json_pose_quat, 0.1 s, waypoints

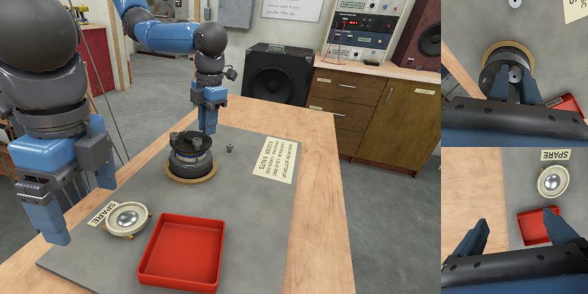R 439 -464 1029, 0 0 -100, 0 100 0, 94. L 531 -99 988, 0 0 -100, 75 -67 0, 23. Base. Camera 655 -673 1287, -12 84 -52, 98 18 7
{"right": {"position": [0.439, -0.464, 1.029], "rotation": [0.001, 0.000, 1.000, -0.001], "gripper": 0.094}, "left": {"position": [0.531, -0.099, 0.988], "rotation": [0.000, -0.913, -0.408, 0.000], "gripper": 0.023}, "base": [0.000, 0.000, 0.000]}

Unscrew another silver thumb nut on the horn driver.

{"right": {"position": [0.438, -0.465, 1.029]}, "left": {"position": [0.530, -0.100, 0.988], "rotation": [0.001, -0.627, -0.779, 0.000], "gripper": 0.000}, "base": [0.001, -0.001, 0.000]}
